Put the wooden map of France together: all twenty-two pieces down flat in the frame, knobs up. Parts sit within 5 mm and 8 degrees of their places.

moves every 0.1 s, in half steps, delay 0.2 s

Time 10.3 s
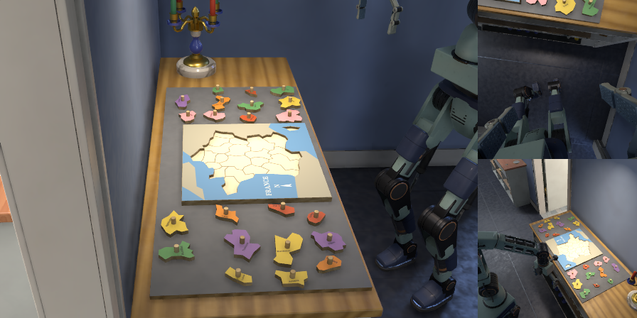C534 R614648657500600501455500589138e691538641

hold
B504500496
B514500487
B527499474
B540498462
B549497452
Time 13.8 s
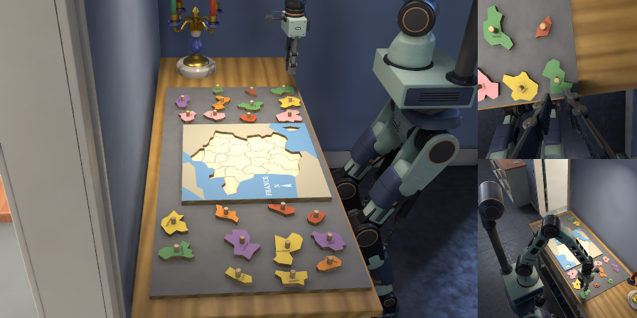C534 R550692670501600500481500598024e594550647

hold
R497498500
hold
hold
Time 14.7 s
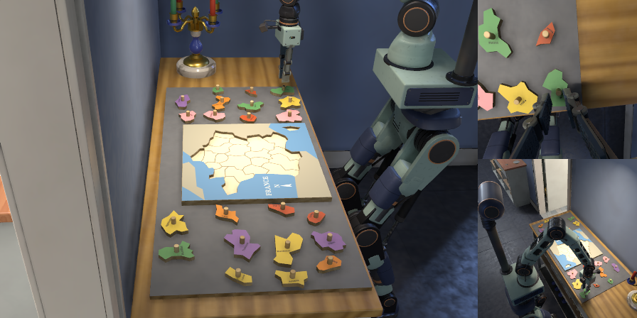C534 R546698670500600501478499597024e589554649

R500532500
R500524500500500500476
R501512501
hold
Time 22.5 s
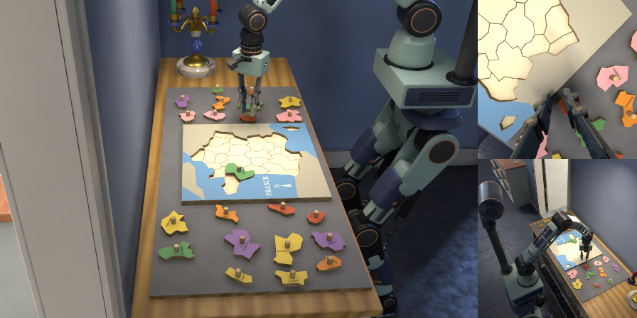C534 R514697610499600499409499541023e572564628

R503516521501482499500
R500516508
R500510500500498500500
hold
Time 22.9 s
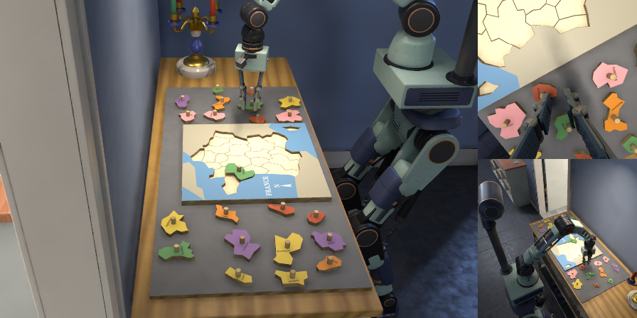C534 R515699619500600500401500516023e572565635

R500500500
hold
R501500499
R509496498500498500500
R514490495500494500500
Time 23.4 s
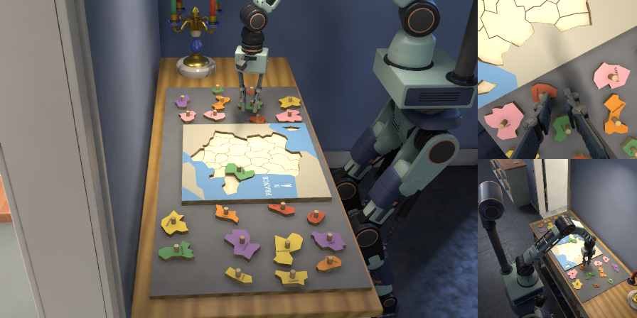C534 R515701619500600500401500515023e571566635

R521490494500490500500
R529494493500490500500
R524500494500490500500
R517506495
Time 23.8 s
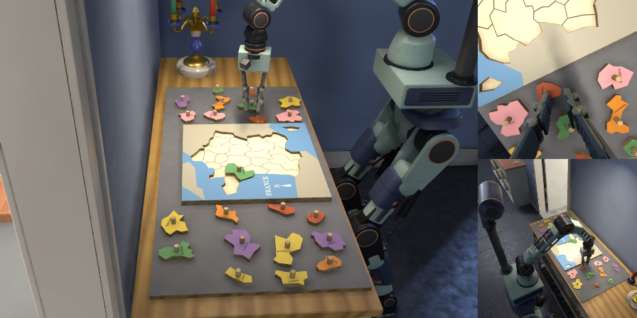C534 R518699618500600500401500510023e573564635

R509508498500496500500
R503508500
hold
R500502500
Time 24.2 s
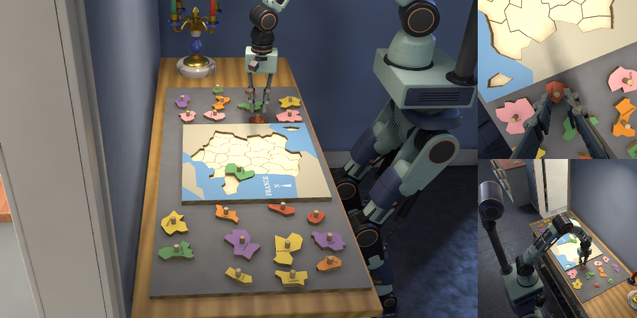C534 R522700617499600500400499505023e575562635

hold
hold
R500514500
R500526500
R500528500
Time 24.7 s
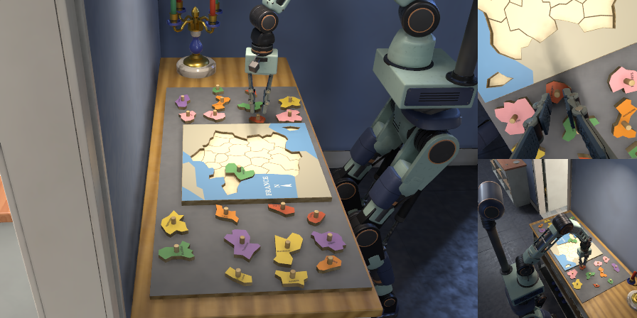C534 R522701617499600500400499505023e574563635

R500522500500500500476
R500512500
hold
hold
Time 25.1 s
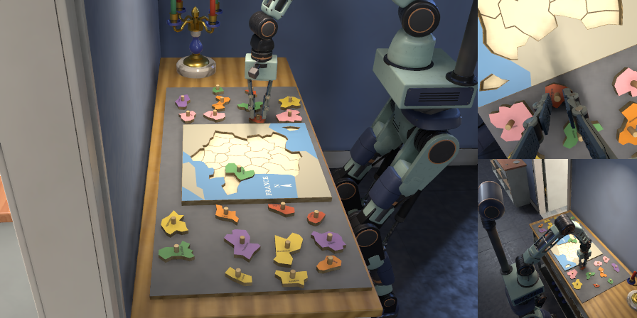C534 R522706617500600500400500505023e571566634

hold
hold
R500496500
R500476500
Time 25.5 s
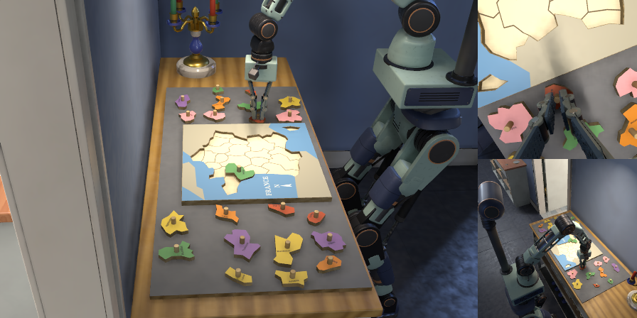C534 R522707617500600500400500505010e571566634

R500456497500502500500
R502448493500508500500
R501456486500516497500
R498466472500534497500
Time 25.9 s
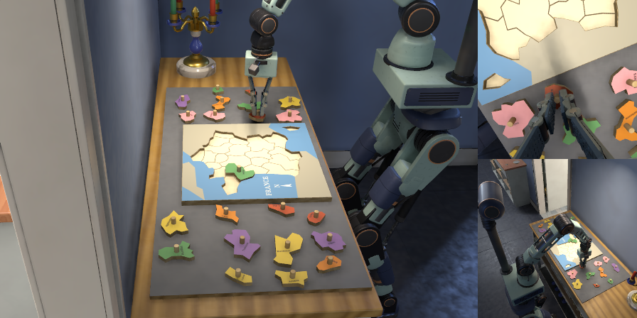C534 R522701617499600500400499506010e574563634

R497478459500554500500
R499488446500572500500
R498496436500582500500
R497500432500588500500
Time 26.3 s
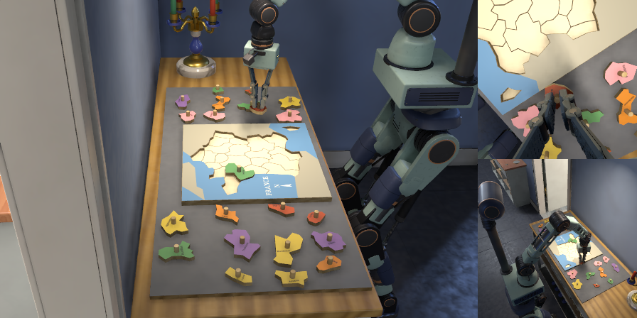C534 R522694611500600500405500531010e578559630

R498500433500588500500
R500500432500588500500
R498500433501586501500
R497500432500590500500
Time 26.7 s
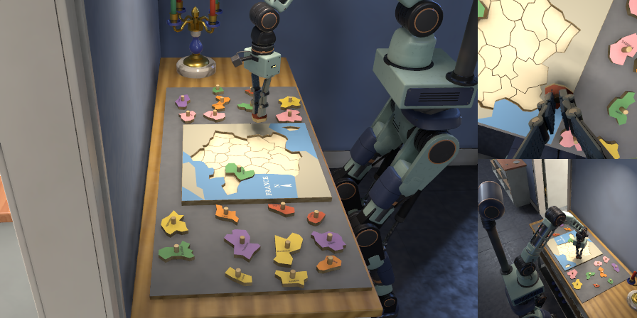C534 R522693597500600500443500582010e578560617

R497500432500590500500
R498500433500588500500
R500500432499588501500
R498498433499586501500
